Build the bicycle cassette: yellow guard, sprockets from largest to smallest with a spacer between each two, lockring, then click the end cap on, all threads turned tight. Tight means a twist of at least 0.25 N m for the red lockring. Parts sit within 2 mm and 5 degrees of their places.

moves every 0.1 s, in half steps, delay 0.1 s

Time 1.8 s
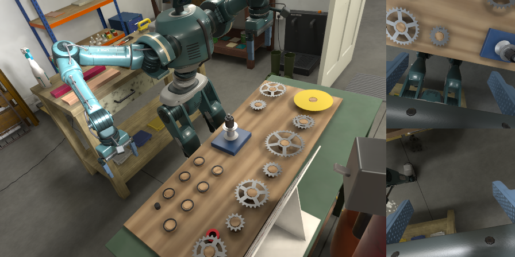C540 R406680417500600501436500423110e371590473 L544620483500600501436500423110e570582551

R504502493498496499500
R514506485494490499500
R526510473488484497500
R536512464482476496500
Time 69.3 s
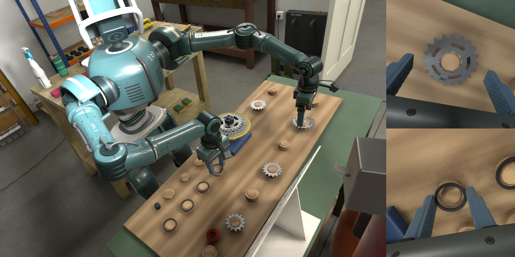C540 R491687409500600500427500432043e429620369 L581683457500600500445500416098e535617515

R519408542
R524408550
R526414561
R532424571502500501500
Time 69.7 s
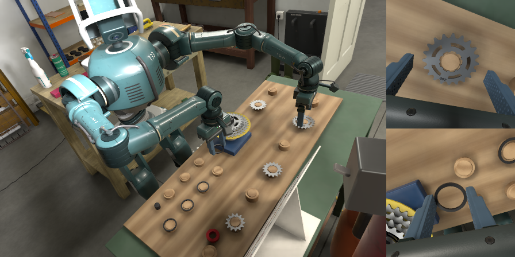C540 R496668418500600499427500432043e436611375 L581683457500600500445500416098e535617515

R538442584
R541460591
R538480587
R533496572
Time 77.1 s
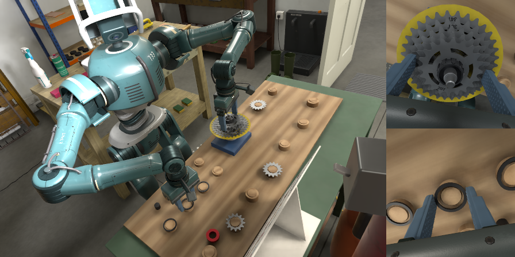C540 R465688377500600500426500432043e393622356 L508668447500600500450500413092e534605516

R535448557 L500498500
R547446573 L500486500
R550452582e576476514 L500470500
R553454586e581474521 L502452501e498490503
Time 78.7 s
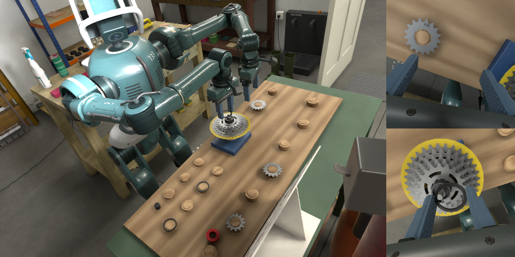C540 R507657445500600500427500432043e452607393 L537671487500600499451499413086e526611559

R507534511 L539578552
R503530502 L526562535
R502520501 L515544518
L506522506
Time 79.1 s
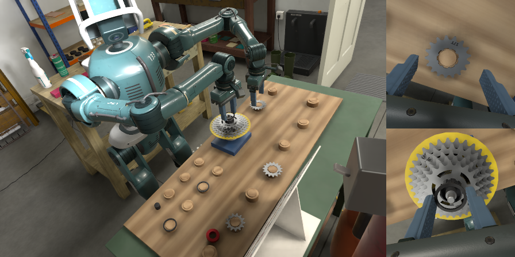C540 R508663446500600500427500432043e453610394 L542683494500600499451499413086e523616565

hold
R498500499 L500500500
hold
R500502500 L500502500
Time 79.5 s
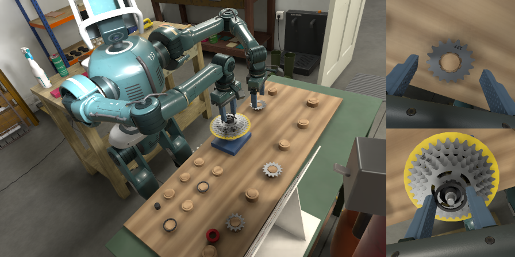C540 R508663446500600500427500432043e453610394 L542683494500600500451500413086e523616565

R501508498 L498512499
R501514498 L498524499502500501500
R500518500 L500528500
R500518500 L500524500
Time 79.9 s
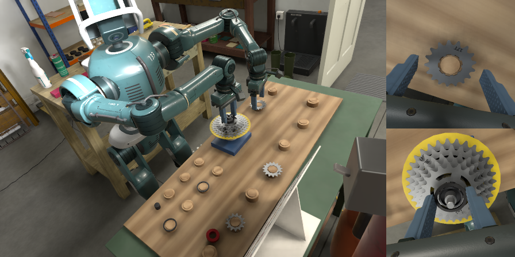C540 R508666446500600500427500432043e453612394 L542688494500600500451500413086e523617564

R500512500 L500514500
R500506500
hold
hold
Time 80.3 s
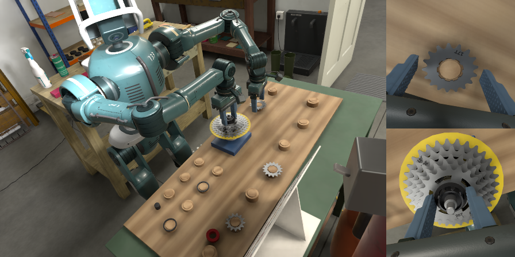C540 R508668446500600500427500432043e453612394 L542689494500600500451500413086e524617564

R500500500500500500510 L500500500500498500482
R500500500500500500508
hold
hold
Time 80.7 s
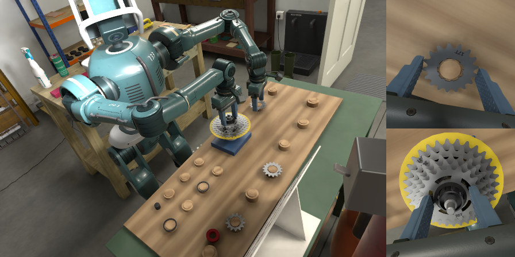C540 R508668446500600500427500432051e453612394 L542689494500600500452500412072e524617564

hold
L500500500500500500494
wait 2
R500486500 L497486498500502500500
R498470499500500500506 L494468491
R497452498 L482448475500506500500
R495446492 L468434457500510500500
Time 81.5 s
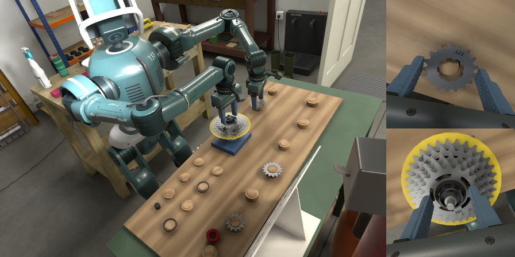C540 R508663446500600500427500432056e452609394 L541685492500600500451500413072e524616563

R486462477 L458428442500514500500
R473484460 L453428431500516500500
R459504437 L449430426500516500500e526460434
R447516418 L445434424502516501500
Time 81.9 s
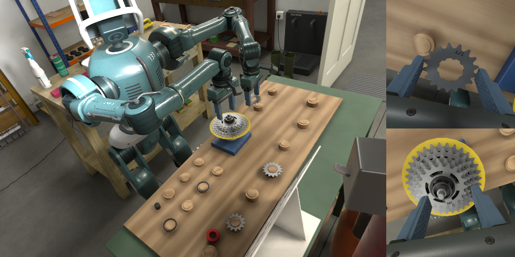C540 R503657439500600500427500432057e447607386 L532669479500600500442500419072e529609552

R440524410 L442442422501516503500
R440528410e425512428 L441454420501516503500
R442530411497500501500e424510437 L439468416502516504500
R441530412e421512445 L437478415502516504500
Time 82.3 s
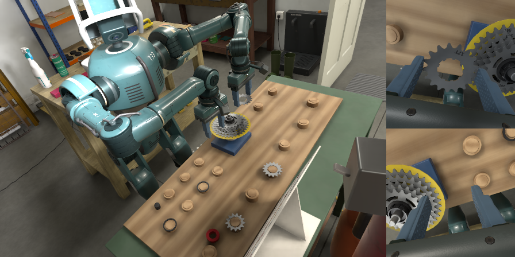C540 R491662420500600500427501432057e431610370 L520658462499600502432501427072e533602532

R439532411 L445490424502514504500
R440530410 L457502441502510504500
R442530411 L474518465506506506500
R442530411 L488532485506502509500
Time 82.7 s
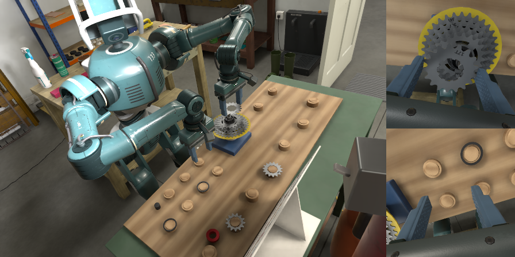C540 R478669400500600500427500432057e411614360 L509656447497600505426501433072e533601515

R442530411 L495534497505500508500
R442530411 L497526501504500505500
R441530412 L499514502
R441530412e419506495
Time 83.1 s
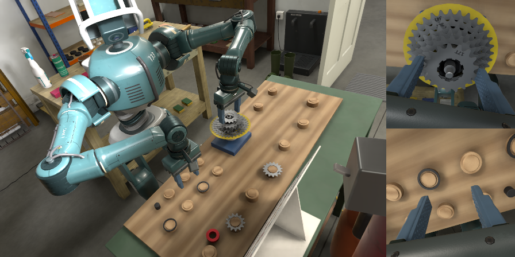C540 R465675381500600500427500432057e392618356 L508663446492599509425500433072e534604513

R441532412e421502499
R445532414498502499500
R458532434
R472530457
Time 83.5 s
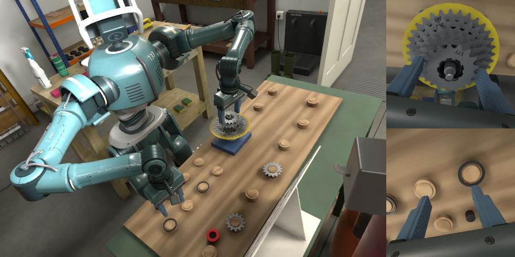C540 R453682362500600500426500432057e377619356 L508663447492599509425500433072e534604513

R486520477
R495508492
R500502500
hold
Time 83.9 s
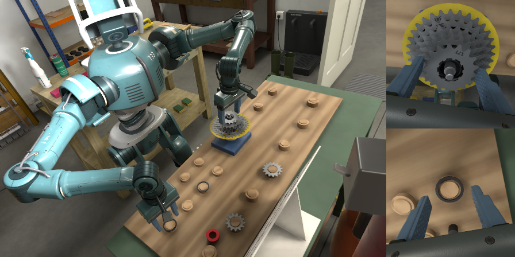C540 R450686358500600500426500432057e375620356 L508663447492599509425500433072e534604513

hold
hold
R502514501 L500504500
R502526501 L500508500
R502530501 L498506503502500501500
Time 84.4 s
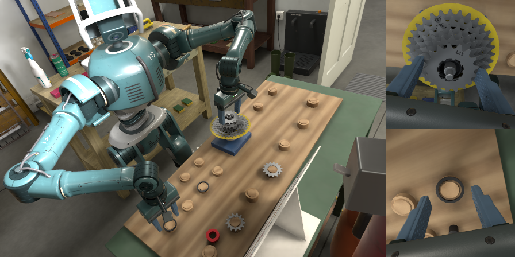C540 R450688359500600500426500432057e376621356 L508663447492599509425500433072e534604513

R502524501 L495502504500500500500
R500514500 L497502505496500495500
R500506500500500500482 L499502502491500492500
L499504502490500489500
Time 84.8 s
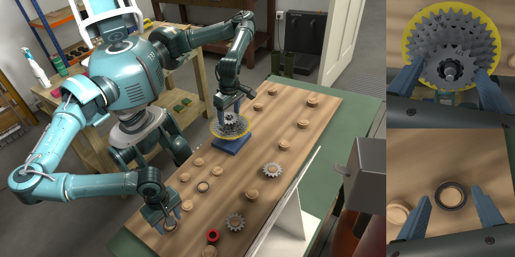C540 R451692359500600500426500432056e377622356 L508664447494600507425500433072e534604515

L500502500489500491500
L500502500493500493500
R500498500500500500493
L500500500500500500500
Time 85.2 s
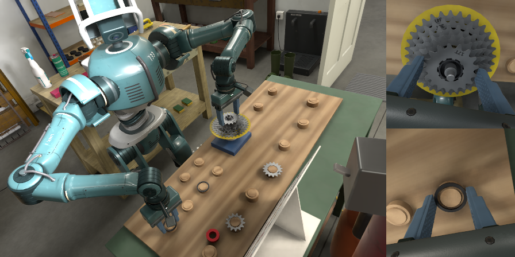C540 R451692359500600500426500432043e377622356 L508665447501600500426500433072e534604516

Le498492499
hold
hold
L500506500
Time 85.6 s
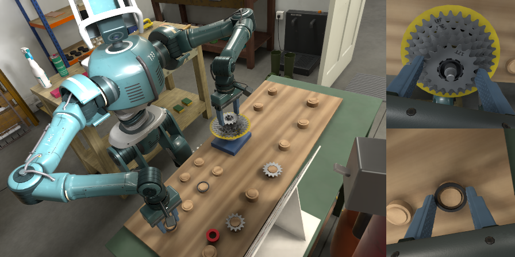C540 R451692359500600500426500432043e377622356 L508665447500600500426500433072e534603516

L500512500
L501510498
R500498500 L501506498500500500510
R502486504 L500502500500500500508
